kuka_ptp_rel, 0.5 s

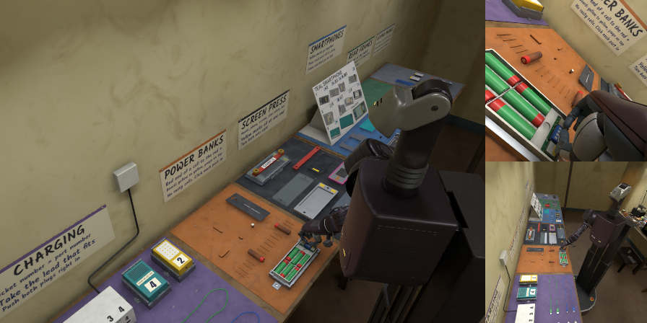R joints -59 25 5 125 -18 -42 65, 156 -303 861, 0 0 -100, 86 -52 0, 0, tips 14 31 91, 15 48 92, 6 37 62, -8 34 55, -18 34 49. Torso joints 830. Base. Camera 276 568 1885, 10 -78 -62, -99 -15 2

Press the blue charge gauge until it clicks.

PTP_REL {A1 2.94, A2 -1.38, A3 -1.06, A4 -5.39, A5 -1.15, A6 2.95, A7 -0.08}
SET_little({little_x -0.2, little_y -1.0, little_z 1.2})
